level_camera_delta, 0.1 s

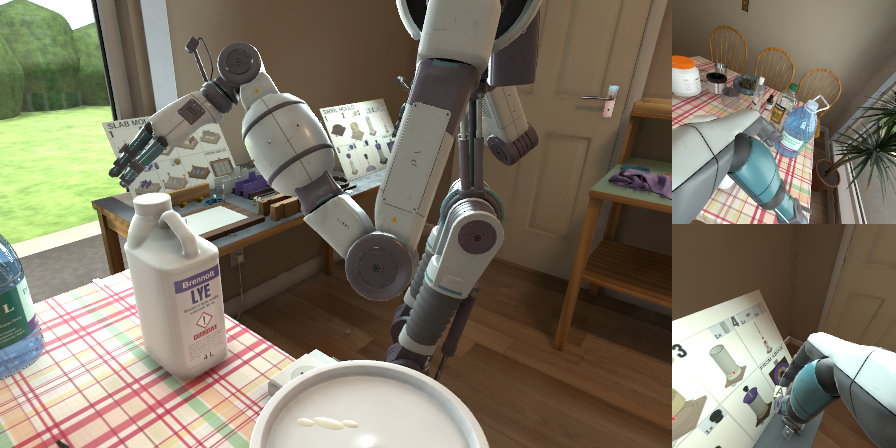R 260 379 1878, -47 88 9, 37 11 92, 5, tips 21 40 153, 24 76 155, 9 55 79. L -367 224 841, -69 67 28, 22 -18 96, 119, tips 21 14 152, 30 -130 154, 6 -130 154. Base. Camera 1304, 0 40 92, 100 -1 0

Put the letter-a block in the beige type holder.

R516502505503482502495t503509498i501490497m500501500 L500500500500500500500t500500500i500500500m500500500 B500500500
